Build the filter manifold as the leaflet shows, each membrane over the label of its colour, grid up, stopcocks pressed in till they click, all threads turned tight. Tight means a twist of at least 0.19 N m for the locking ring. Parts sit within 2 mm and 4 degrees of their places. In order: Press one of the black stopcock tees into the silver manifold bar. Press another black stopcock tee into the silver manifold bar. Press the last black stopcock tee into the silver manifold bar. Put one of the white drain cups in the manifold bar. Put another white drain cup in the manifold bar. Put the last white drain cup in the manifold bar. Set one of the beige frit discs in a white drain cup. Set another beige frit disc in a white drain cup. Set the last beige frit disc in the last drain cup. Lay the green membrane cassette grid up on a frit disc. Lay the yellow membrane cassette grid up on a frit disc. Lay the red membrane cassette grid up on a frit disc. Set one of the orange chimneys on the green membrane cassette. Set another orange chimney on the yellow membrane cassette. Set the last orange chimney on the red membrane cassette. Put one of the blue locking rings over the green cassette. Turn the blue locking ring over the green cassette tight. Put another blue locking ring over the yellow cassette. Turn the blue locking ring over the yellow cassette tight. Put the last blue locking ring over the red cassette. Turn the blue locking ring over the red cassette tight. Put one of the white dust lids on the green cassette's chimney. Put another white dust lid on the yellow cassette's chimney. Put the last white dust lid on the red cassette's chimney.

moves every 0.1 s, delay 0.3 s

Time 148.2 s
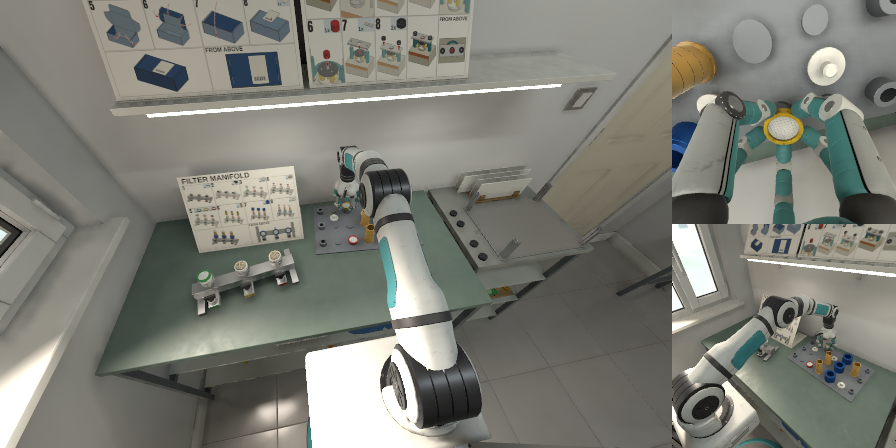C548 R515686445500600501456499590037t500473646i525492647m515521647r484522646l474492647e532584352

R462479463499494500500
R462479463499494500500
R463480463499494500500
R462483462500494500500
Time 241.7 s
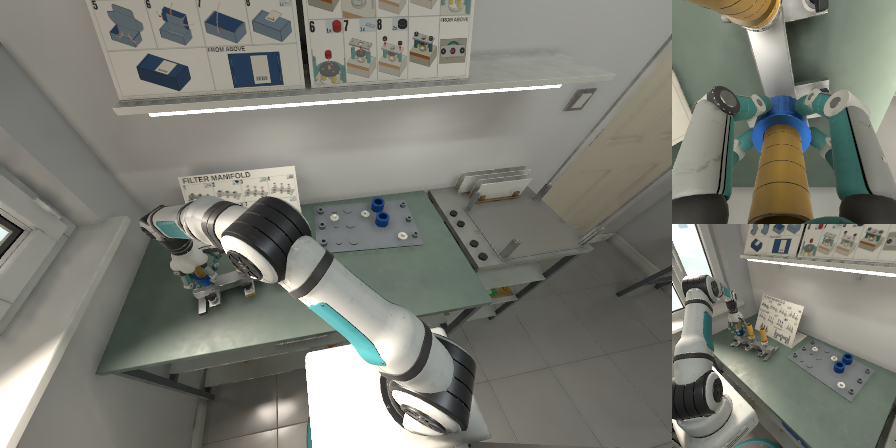C548 R400672351500600500418500442052t500466647i530491646m520526647r480530647l464489647e483568307

R503498502500553499500
R503498502500552499500
R504498501501552500500
R504498501501552500500i491503497m491493497r503488497l507501498
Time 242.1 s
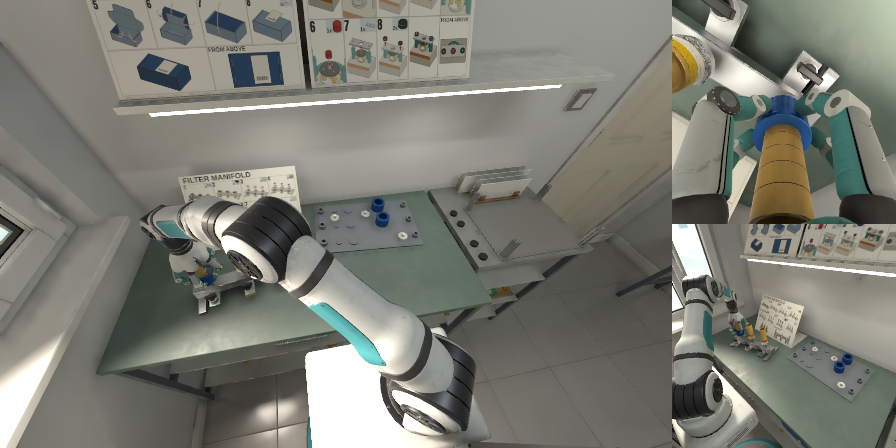C548 R400672351500600499400500507052t500466647i530491646m520526647r480530647l465489646e483568307

R504498501500552499500
R505498501500552499500
R505498501500552500500i490504496m491492496r502488496
R505498500500552500500
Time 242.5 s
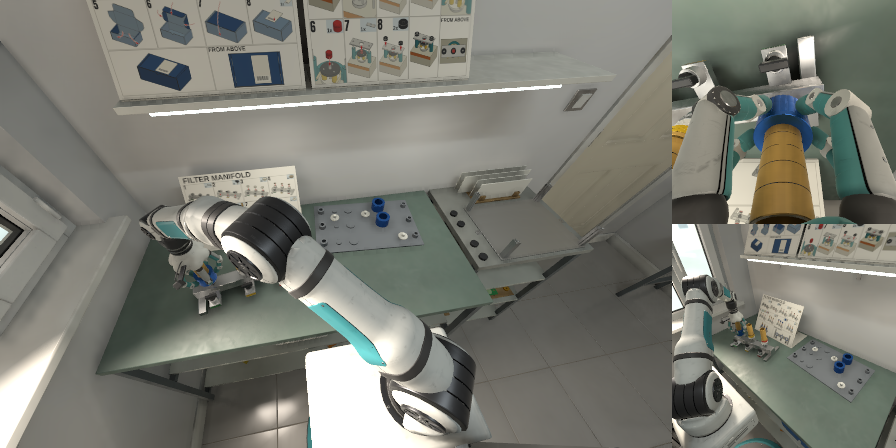C548 R400672351500600500441500581053t500466647i531490647m521526647r481530647l465489646e483568307

R505498500500553500500
R505498500500552499500i490507496m488494496
R504498500500538499500i491510496m486495496l504499499
R504499500500517500500i491512496r503491497l504498499
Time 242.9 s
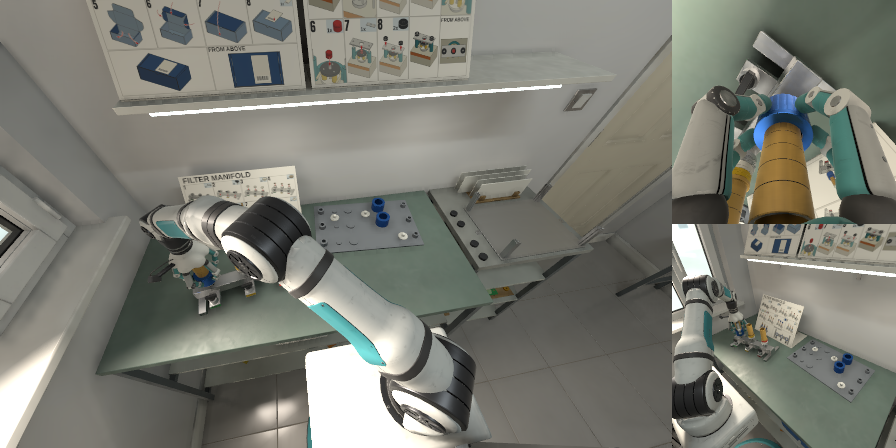C548 R400672351500600500505500600052t500466647i531489647m522525647r481529647l466489646e483568307

hold
hold
Rt500505498i493506497m493495497r503495498l502499499
Rt500501500i498501500m498499500r501499500l501500500
